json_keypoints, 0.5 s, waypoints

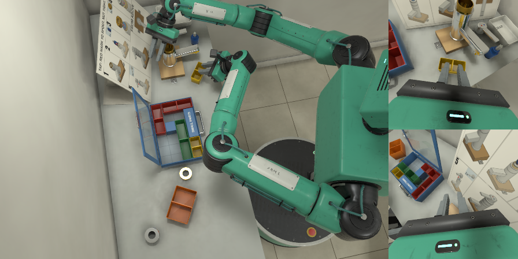R 733 -267 150, 22 67 -71, 95 -32 0, 21. L 551 -287 72, 69 -18 -70, -25 -97 0, 21. Base. Camera 483 397 1296, 5 -33 -94, -99 -15 0
{"right": {"points": [706.6, -346.9, 235.8, 714.1, -260.3, 150.5, 752.8, -273.5, 150.3]}, "left": {"points": [467.9, -264.4, 155.8, 545.9, -306.3, 72.2, 556.3, -266.9, 72.0]}, "base": [0.0, 0.0, 0.000]}

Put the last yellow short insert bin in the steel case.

{"right": {"points": [706.6, -346.9, 235.8, 714.1, -260.5, 150.5, 752.8, -273.6, 150.3]}, "left": {"points": [486.6, -268.6, 125.9, 564.6, -310.6, 42.4, 575.0, -271.2, 42.2]}, "base": [0.1, 0.0, 0.001]}
